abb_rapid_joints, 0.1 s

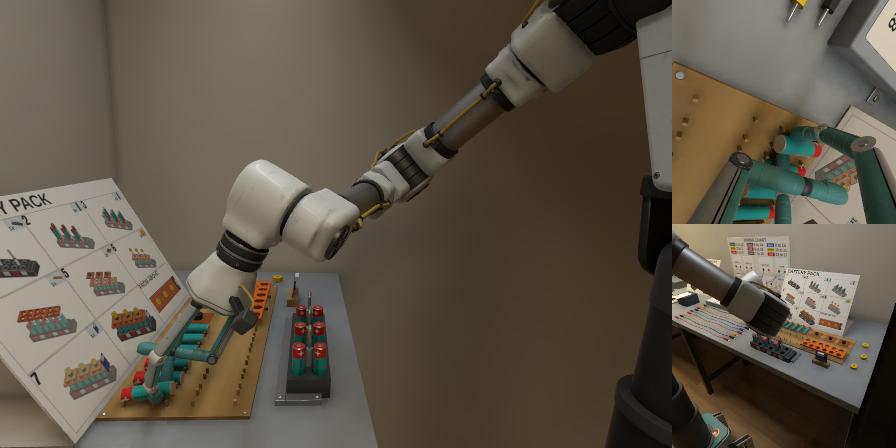R joints 37 39 -71 108 22 -75 68, 583 -141 26, 45 0 -89, 89 1 45, 43, tips 0 53 154, 13 6 202, -14 7 202. Torso joints 518. Base. Camera 405 304 351, -8 -98 -21, -100 7 5
MoveAbsJ [36.5,38.8,-71.0,108.0,21.6,-74.7,67.7], vmax, fine, tool0;
g_MoveTo 42.9;
Set_thumb [0.0,53.2,154.1];
Set_index [13.3,6.4,201.6];
Set_middle [-14.1,6.7,202.2];
Set_torso [518.3];
Set_base [0.0,0.0,0.0];

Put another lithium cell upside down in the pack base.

MoveAbsJ [42.2,42.5,-74.8,113.5,26.6,-77.1,54.5], vmax, fine, tool0;
g_MoveTo 28.1;
Set_thumb [0.0,53.2,153.9];
Set_index [7.5,4.1,199.9];
Set_middle [-7.5,6.3,200.8];
